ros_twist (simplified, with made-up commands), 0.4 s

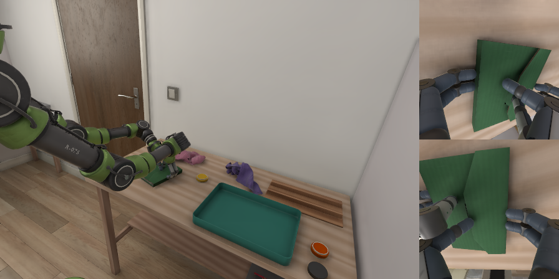R 641 19 785, -2 15 -99, 6 -99 -15, 50, tips 0 -33 130, 12 34 131, -12 33 131. L 670 101 770, 4 -36 -93, 9 -93 36, 41, tips 0 30 130, 12 -28 131, -12 -29 131. Base. Camera 77 -767 1412, 68 61 -41, 68 -73 6

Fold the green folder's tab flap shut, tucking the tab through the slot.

right_twist: {linear: {x: -0.002, y: 0.003, z: -0.003}, angular: {x: -0.10, y: 0.01, z: 0.00}}
right_gripper: {position: 0.035}
right_thumb: {thumb_x: 0.000, thumb_y: 0.000, thumb_z: 0.000}
right_index: {index_x: 0.000, index_y: 0.000, index_z: 0.000}
right_middle: {middle_x: 0.000, middle_y: 0.000, middle_z: 0.000}
left_twist: {linear: {x: 0.000, y: 0.000, z: 0.000}, angular: {x: 0.00, y: 0.00, z: 0.00}}
left_gripper: {position: 0.037}
left_thumb: {thumb_x: 0.000, thumb_y: 0.000, thumb_z: 0.000}
left_index: {index_x: 0.000, index_y: 0.000, index_z: 0.000}
left_middle: {middle_x: 0.000, middle_y: 0.000, middle_z: 0.000}
cmd_vel: {linear: {x: 0.000, y: 0.000}, angular: {z: 0.000}}
